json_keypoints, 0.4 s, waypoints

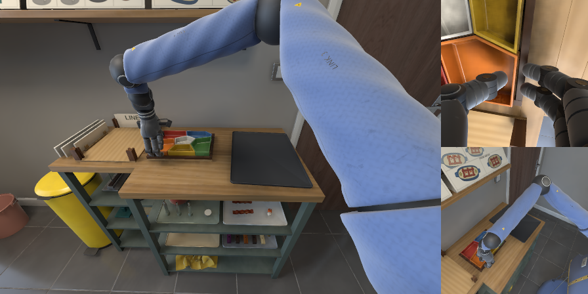R 788 146 57, 15 -2 -99, -97 19 -15, 18, tips 0 -21 176, 15 20 177, -15 19 178. Base. Head -11 34. Camera 144 -18 480, 81 -15 -56, -19 -98 0
{"arm": {"points": [770.0, 148.2, 175.6, 806.5, 142.5, 59.8, 769.2, 149.9, 54.1], "thumb": [0.0, -21.2, 176.2], "index": [15.2, 20.0, 177.4], "middle": [-15.2, 19.4, 178.1]}, "base": [0.0, 0.0, 0.000], "head": [-0.187, 0.591]}

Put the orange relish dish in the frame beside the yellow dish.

{"arm": {"points": [759.6, 148.8, 239.9, 814.9, 139.4, 127.2, 741.1, 153.9, 115.5], "thumb": [0.0, -40.0, 176.4], "index": [15.2, 38.4, 178.1], "middle": [-15.2, 38.4, 178.0]}, "base": [-0.1, 0.0, 0.000]}
